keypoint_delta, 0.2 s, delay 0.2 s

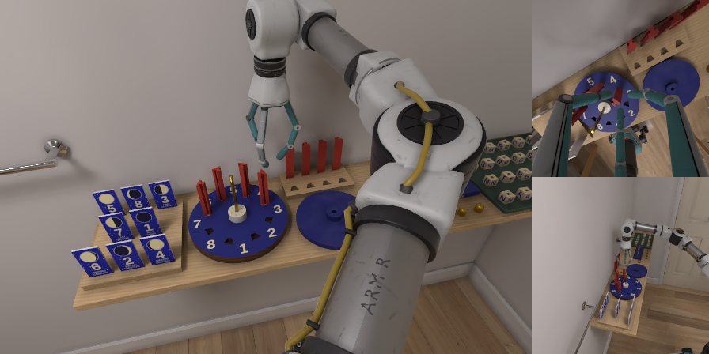R -21 433 598, -6 100 2, 67 6 -74, 35, tips 0 -24 200, 20 12 199, -20 12 199. Base. Camera 592, -4 64 77, 100 7 0

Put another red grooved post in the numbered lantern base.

R525511530561496536481501499t500500500i500500500m499500500 B500500500
